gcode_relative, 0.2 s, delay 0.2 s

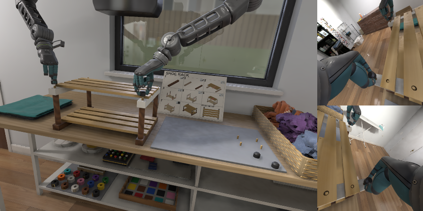R 273 -238 242, 1 1 -100, 67 74 1, 12, tips 15 28 124, 15 65 126, 6 44 66, -10 42 59. L 277 185 241, 0 -1 -100, -65 76 -1, 10, tips 15 -30 124, 15 -65 125, 6 -44 63, -10 -43 56. Base. Camera 990 388 426, -94 -17 -31, -21 98 8

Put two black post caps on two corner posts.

T1 G91 G1 X-0.4 Y0.4 Z-3.7 A0.0 B0.0 C0.0 S0.0
T2 G91 G1 X-0.4 Y-0.1 Z-4.5 A0.0 B0.0 C0.0 S0.0
